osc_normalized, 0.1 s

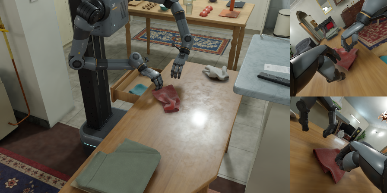R 422 -117 761, 36 -4 -93, 87 -35 35, 0, tips 16 51 119, 24 56 124, 6 54 123, -13 51 121. L 492 -12 807, -10 -18 -98, -3 98 -18, 44, tips 16 -17 124, 26 -77 125, 6 -77 124, -15 -77 121. Base. Camera 883 -1440 1657, -32 76 -57, 93 38 -1

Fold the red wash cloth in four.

[0.000, 0.000, 0.000, 0.000, 0.000, 0.000, 1.00, 0.000, 0.000, 0.000, 0.000, 0.000, 0.000, 0.000, 0.000, 0.000, 0.000, 0.000, 0.000, 0.000, 0.000, 0.000, 0.000, 0.000, 0.000, 0.08, 0.000, 0.000, 0.000, 0.000, 0.000, 0.000, 0.000, 0.000, 0.000, 0.000, 0.000, 0.000, 0.000, 0.000, 0.000]
